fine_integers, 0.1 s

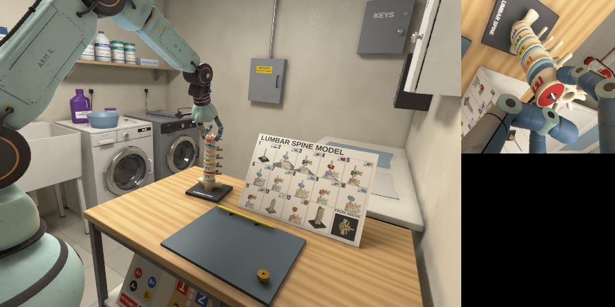R 601 -130 1083, 35 -1 -94, 94 -1 35, 44, tips 0 29 102, 26 15 148, -27 14 148. Base. Camera -220 -548 1314, 89 35 -30, 38 -92 6
60112,-13010,108308,20365,20134,3614,4360,0,2878,10221,2641,1526,14764,-2655,1423,14784,0,0,0

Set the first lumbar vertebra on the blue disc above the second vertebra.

60113,-13010,107508,20356,20128,3623,2851,0,2816,10185,892,1366,14232,-856,1283,14247,2,-6,0
